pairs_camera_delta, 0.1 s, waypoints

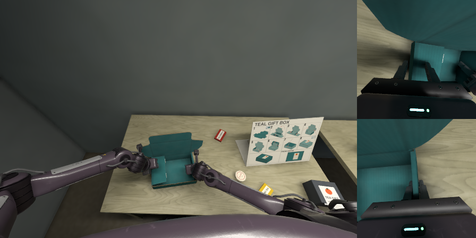R 86 290 847, -7 21 97, 99 -10 9, 14. L -148 269 773, 14 39 91, 97 -24 -5, 47. Base. Camera 860, 0 -64 -77

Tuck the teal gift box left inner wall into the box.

R: position x=+1 y=+3 z=+2 rotation rx=+0.4 ry=+0.6 rz=+0.0 | L: position x=+12 y=+13 z=+17 rotation rx=+2.7 ry=-3.9 rz=+2.5 grip=+1 | base forward=+0 left=+1 turn_left=+0.0
